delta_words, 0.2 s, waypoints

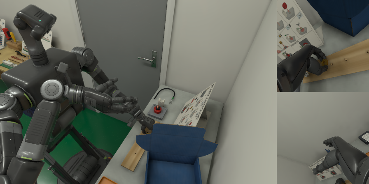R -49 397 467, 77 13 63, 61 14 -78, 96, tips 15 -12 123, 21 106 124, 4 106 125, -13 107 122, -28 104 102. L 62 937 670, 0 100 0, -96 0 29, 20, tips 15 -27 124, 24 -62 125, 6 -62 125, -10 -40 59, -21 -40 54. Base. Camera 962, 0 66 75, 100 0 0

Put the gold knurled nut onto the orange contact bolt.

R away 1 tipaway 0t500500500 L right 1 up 31 away 1 tipaway 0 close 14t500492498i499504499m500504498r500499498l500499497 B500500500
